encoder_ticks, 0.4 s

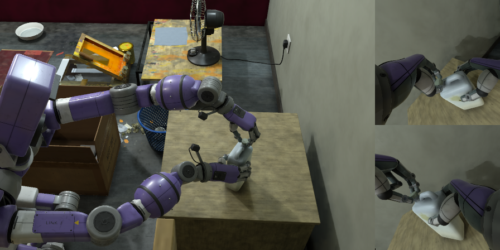R joints 123 -3 -79 48 17 -33 133, 844 164 652, 43 80 -42, 88 -47 1, 54, tips 16 12 125, 21 81 125, 4 80 125, -13 80 121. L joints 139 19 -63 32 72 -60 -12, 862 201 718, 17 0 -99, -93 35 -15, 15, tips 14 -32 123, 24 -62 125, 5 -62 124, -10 -41 58. Torso joints 49. Camera 731 -647 1660, -5 69 -72, 100 6 -1
3446,2014,1154,2592,2246,1676,3561,54,16,12,125,21,81,125,4,80,125,-13,80,121,3630,2268,1335,2412,2871,1363,1907,15,14,-32,123,24,-62,125,5,-62,124,-10,-41,58,49

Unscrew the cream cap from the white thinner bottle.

3444,2013,1153,2587,2249,1679,3559,39,14,46,117,20,62,122,4,67,123,-12,76,121,3620,2296,1279,2534,2728,1353,2249,0,19,-59,112,22,-48,120,5,-50,119,-10,-42,56,49
